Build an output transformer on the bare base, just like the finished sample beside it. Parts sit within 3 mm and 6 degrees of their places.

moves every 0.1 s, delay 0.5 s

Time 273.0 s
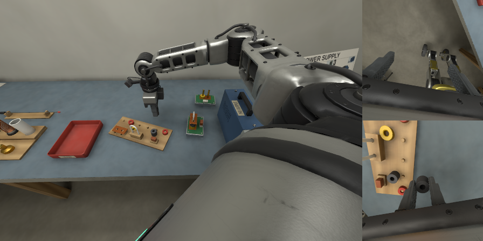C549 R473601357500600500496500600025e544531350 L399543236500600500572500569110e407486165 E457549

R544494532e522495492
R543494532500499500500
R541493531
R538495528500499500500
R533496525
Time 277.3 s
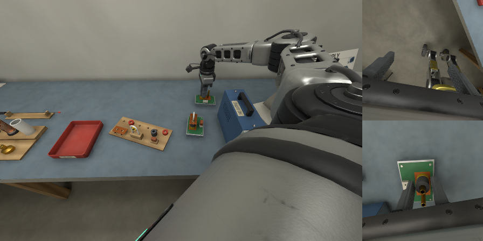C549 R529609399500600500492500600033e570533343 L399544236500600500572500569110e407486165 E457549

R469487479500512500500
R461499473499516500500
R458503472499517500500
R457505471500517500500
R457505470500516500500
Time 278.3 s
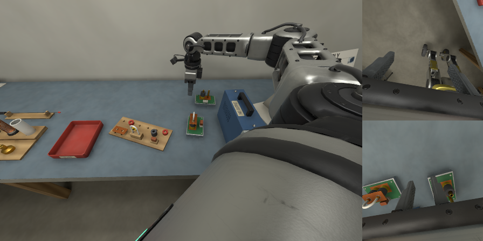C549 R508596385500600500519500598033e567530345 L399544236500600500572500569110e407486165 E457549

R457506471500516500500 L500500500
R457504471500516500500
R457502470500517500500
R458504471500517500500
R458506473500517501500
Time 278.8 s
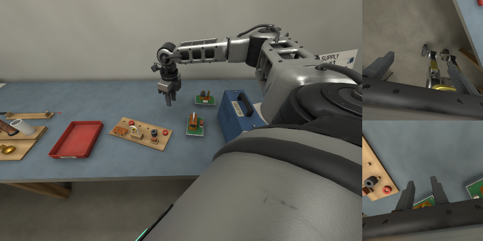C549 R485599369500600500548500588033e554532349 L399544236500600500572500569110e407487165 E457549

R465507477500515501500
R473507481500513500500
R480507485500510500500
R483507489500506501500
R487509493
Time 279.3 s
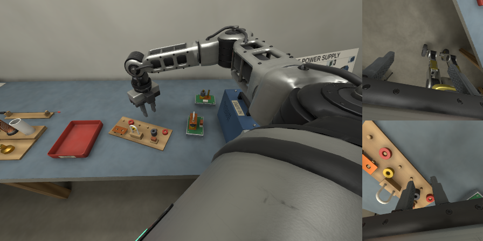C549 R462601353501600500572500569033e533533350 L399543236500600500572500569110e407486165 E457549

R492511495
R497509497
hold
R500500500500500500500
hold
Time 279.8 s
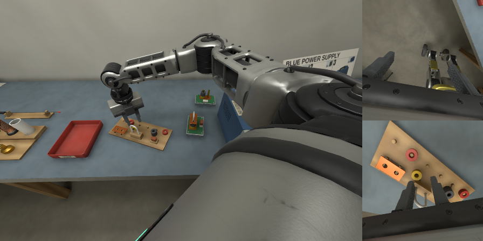C549 R448604343500600500585500553033e519536348 L399543236500600500572500569110e407486165 E457549

hold
R499502500
R499504500
R499506501
R500506501
R500505501
R500505500
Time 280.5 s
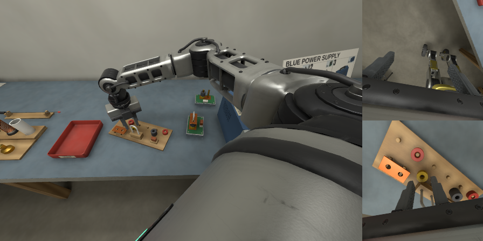C549 R446608341500600500585500552033e517538347 L399543236500600500572500569110e407486165 E457549

R499505500
R500504500
R500504500
R500504500
R500504500
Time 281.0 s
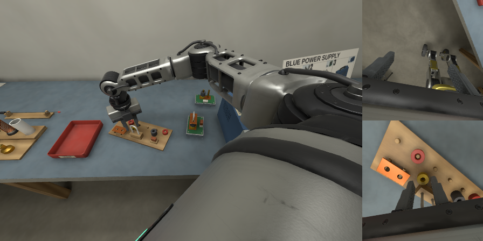C549 R446610342500600500585500552033e516539346 L399543236500600500572500569110e407486165 E457549

R500504500
R501505500
R500504500
R500504500
hold
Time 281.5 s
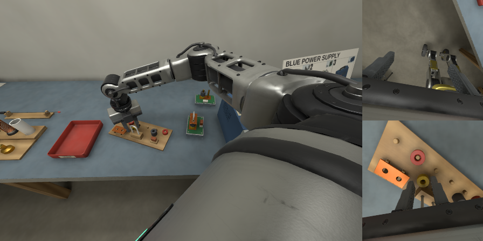C549 R446613342500600500585500552033e516540346 L399543236500600500572500569110e407486165 E457549

hold
hold
R500500500500500500485
hold
hold
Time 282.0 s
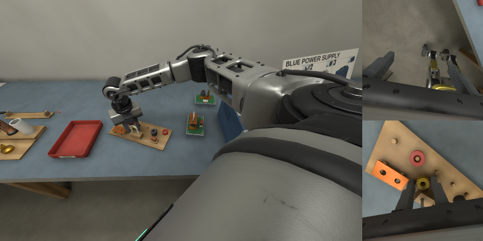C549 R446615342500600500585500552033e515541346 L399543236500600500572500569110e407486165 E457549

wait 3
R501490500
R503480502
R512475508500497500500
R524477515500494500500
R536483522500491500500e537486509
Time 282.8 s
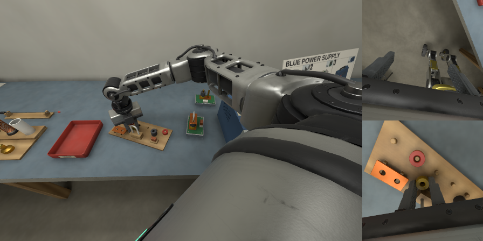C549 R446615342500600500585500552025e515541346 L399543236500600500572500569110e407486165 E457549

R544489527500490500500
R546492529499489499500
R545492529499489499500
R546492529500489500500
R547494529500489500500
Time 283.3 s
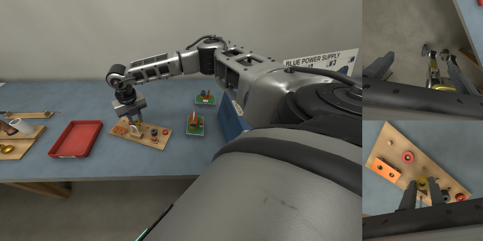C549 R453605346499600500582500557025e522537348 L399543236500600500572500569110e407486165 E457549

R547494529500489500500
R547493529500489500500
R547494529500489500500
R547494529500489499500
R547495528500489499500
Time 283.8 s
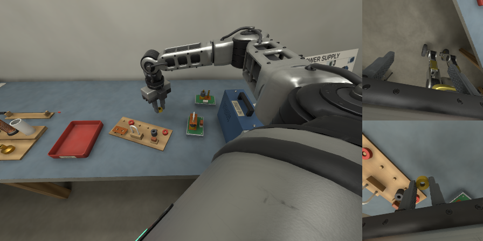C549 R477601362499600500569501573025e545533350 L399544236500600500572500569110e407486165 E457549

R546494528501489500500
R546494528501488500500
R546495528500488500500
R544496526500489500500
R540497524500490500500
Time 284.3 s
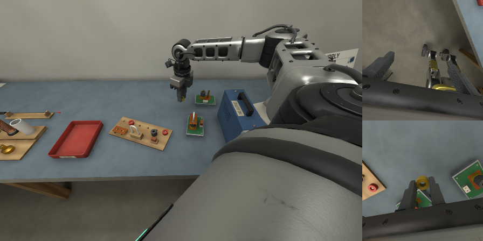C549 R502598378500600499553501585025e564531346 L399544236500600500572500569110e407486165 E457549

R532500519500491499500e506496497
R523503515500494499500
R515506510501497500500
R510510506
R506507503
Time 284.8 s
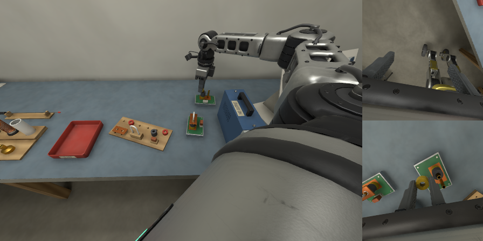C549 R526595392499600500534501594025e575530341 L399544236500600500572500569110e407486165 E457549

hold
hold
R500502498
R500504498500499499500
R500505498
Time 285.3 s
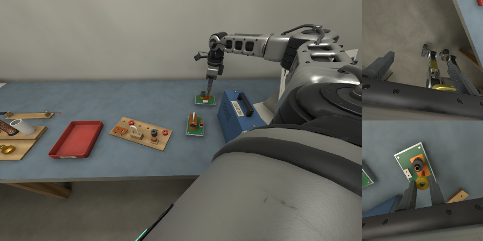C549 R536598399499600500527500596025e577530340 L399544236500600500572500569110e407486165 E457549

R500506499
R500510500
R500514499
R499517499
R499517499
R500517499
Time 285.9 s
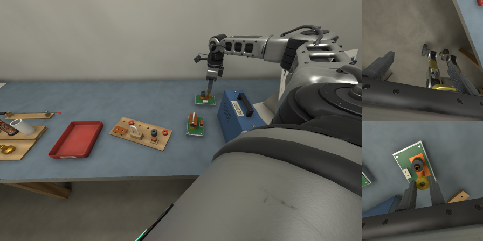C549 R536600398500600500526500597025e577531340 L399544236500600500572500569110e407486165 E457549

R500516499
R500513499
R500509499
hold
hold
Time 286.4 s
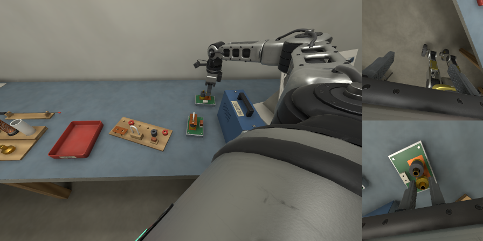C549 R537607398500600500526500597025e576532341 L399544236500600500572500569110e407486165 E457549

hold
R500501499499500500515
R500501499499500500508
R500501499
hold
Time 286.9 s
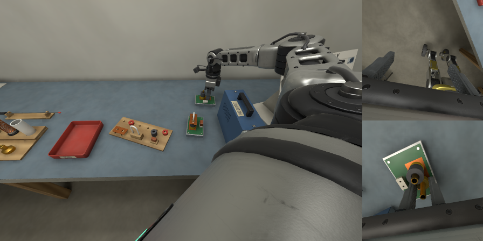C549 R537613398500600500526500597025e574534341 L399544236500600500572500569110e407486165 E457549

R500495500
R500485500
R499472500
R498462499
R486465493500502500504
R468481484500504500500
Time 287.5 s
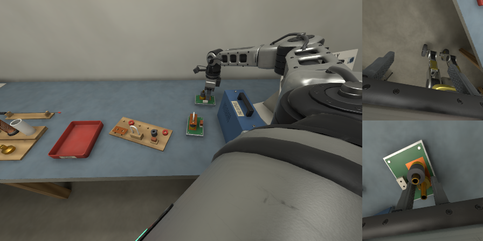C549 R537613398500600499526500597033e574534341 L399544236500600500572500569110e407486165 E457549

R456494476500506500500
R453499473500506500500
R454500471500506500500e485498509
R454500471499506500500e481497510
R454500471499506500500
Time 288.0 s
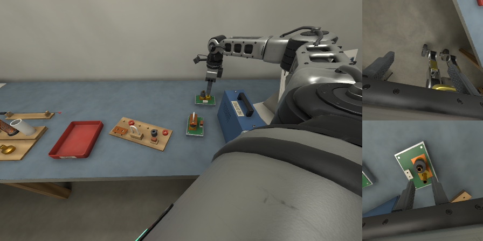C549 R534599396500600500527500596034e577531340 L399544236500600500572500569110e407486165 E457549

R456500469500507500500
R458499466500507500505
R460499464500506501500
R462499461500506501500
R465499458500506500500
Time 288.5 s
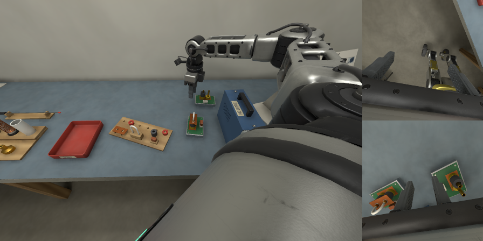C549 R510597382500600500537500593037e570530344 L399544236500600500572500569110e407486165 E457549

R468500457499507500500e474499506
R469501458499507500500e473500505
R472503462500506500500e473502504
R477507468500505500500e476503503
R483511476500504501500
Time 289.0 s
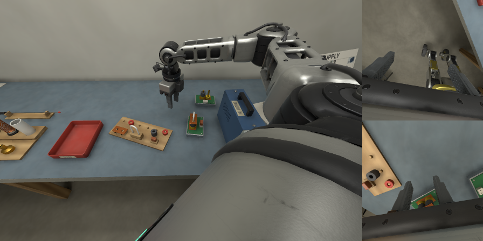C549 R488597363500600500548500588042e558531348 L399543236500600500572500569110e407486165 E457549

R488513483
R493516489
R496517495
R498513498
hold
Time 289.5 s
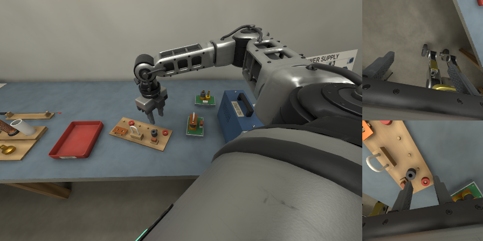C549 R473598342500600500557500582042e544532350 L399544236500600500572500569110e407486165 E457549

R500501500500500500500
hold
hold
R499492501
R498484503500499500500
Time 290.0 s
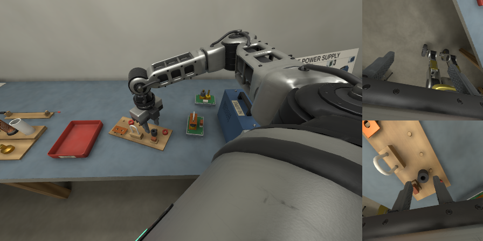C549 R469605337500600500559500581042e539535350 L399543236500600500572500569110e407486165 E457549

R494486506500495500500
R491493509500492500500
R490502510500491500500
R492509508500493500500
R495513505500496500500
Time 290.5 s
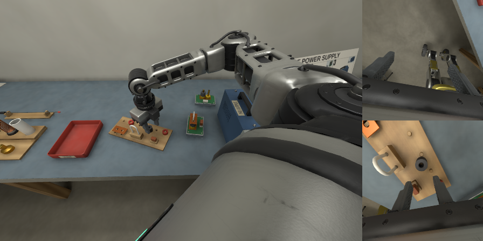C549 R469604337500600500559500581042e538534350 L399543236500600500572500569110e407486165 E457549

R498513502
R500509501
R500503500
hold
hold
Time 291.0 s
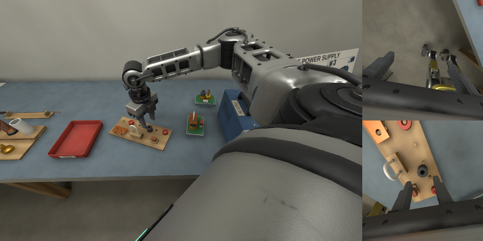C549 R465602341500600500549500587042e535534350 L399543236500600500572500569110e407486165 E457549

R498510501
R497519501
R499521500
R500516500
R501509500
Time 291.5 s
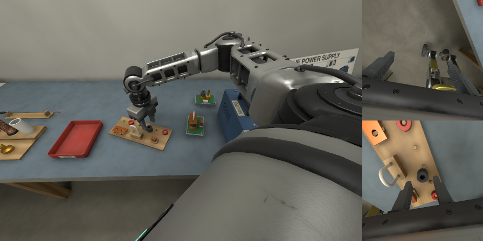C549 R465606342500600500548500588042e535535350 L399543236500600500572500569110e407486165 E457549

hold
hold
R500500500500500500476
hold
hold
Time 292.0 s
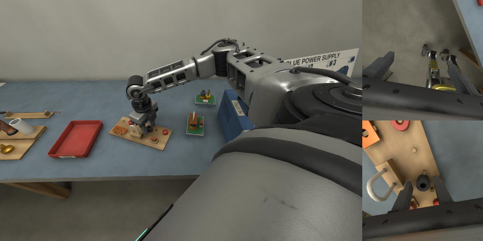C549 R464614342500600500548500588042e533539350 L399543236500600500572500569110e407486165 E457549

hold
hold
hold
R500490500
R502480502
R511475509
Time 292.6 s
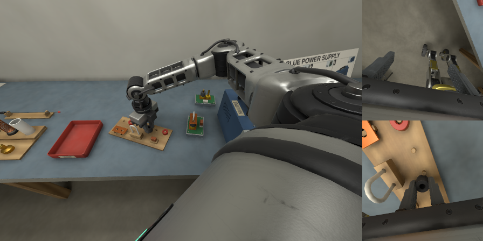C549 R464614342500600500548500588024e533539350 L399543236500600500572500569110e407486165 E457549

R522475517e524483502
R532481524500499500500
R539488528
R542492530499499499500
R543492532
R543492532500499500500
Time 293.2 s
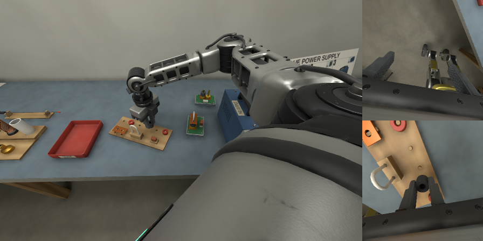C549 R467606344500600500548500588024e536536350 L399543236500600500572500569110e407486165 E457549

R542493531
R542493531500499499500
R543493531500499499500
R542492532501499500500
R542492533501499500500e519494491
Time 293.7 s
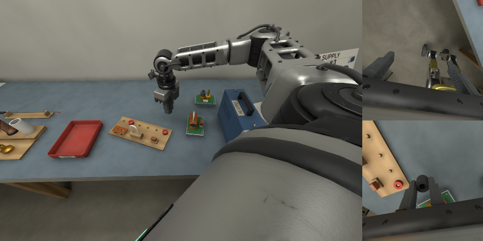C549 R488600360500600499546501589024e556531348 L399543236500600500572500569110e407486165 E457549

R542493533
R541494532500499500500
R539495529
R535496526500499500500
R529499521
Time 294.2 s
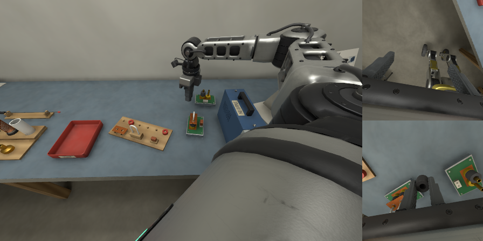C549 R511596377500600500544500590024e572530343 L399543236500600500572500569110e407486165 E457549

R522502517
R514507512
R508509507
R504507503
R501502501
